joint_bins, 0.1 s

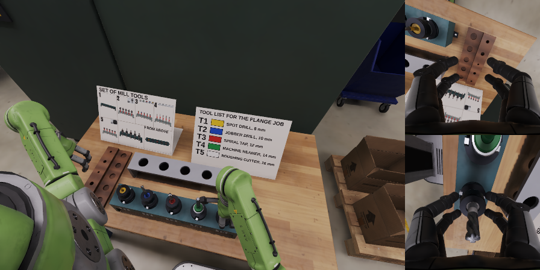R joints -35 -10 16 111 112 157 135, 336 -17 155, 0 0 -100, 98 21 0, 45, tips 19 -31 146, 18 30 146, -18 31 146, -18 -31 146. L joints 52 -10 80 39 54 -141 -70, 355 545 256, -1 0 -100, -29 96 0, 50, tips 18 33 147, 18 -33 146, -18 -33 147, -18 33 147. Torso joints 847. Base. Camera 106 18 888, 60 13 -79, 21 -98 0

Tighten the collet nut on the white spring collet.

128 127 130 128 126 130 126 102 128 128 128 128 126 128 128 128 128 128 128 128 128 128 128 128 128 128 128 102 128 128 128 128 128 128 128 128 128 128 128 128 128 128 128 128
